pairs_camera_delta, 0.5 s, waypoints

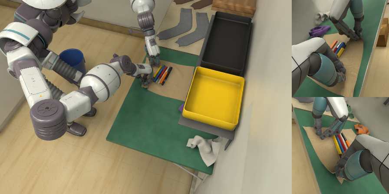R -9 -93 1387, 6 54 84, 92 -36 17, 0, tips 18 51 154, 30 61 154, 4 59 153. L 37 -207 1466, 3 59 80, -43 -72 55, 0, tips 21 -46 154, 30 -65 155, 6 -68 154. Base. Camera 1918, -1 -56 -83

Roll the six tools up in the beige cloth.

R: position x=+0 y=+0 z=+0 rotation rx=+0.1 ry=+0.1 rz=+0.1 thumb thumb_x=+7 thumb_y=+38 thumb_z=-18 index index_x=-2 index_y=-24 index_z=-12 middle middle_x=+3 middle_y=-10 middle_z=-6 | L: position x=+0 y=-6 z=-7 rotation rx=+0.0 ry=+2.1 rz=+2.3 grip=+5 thumb thumb_x=+0 thumb_y=+2 thumb_z=-1 index index_x=+0 index_y=-6 index_z=-1 middle middle_x=+0 middle_y=-4 middle_z=+0 | base forward=+0 left=+0 turn_left=+0.0
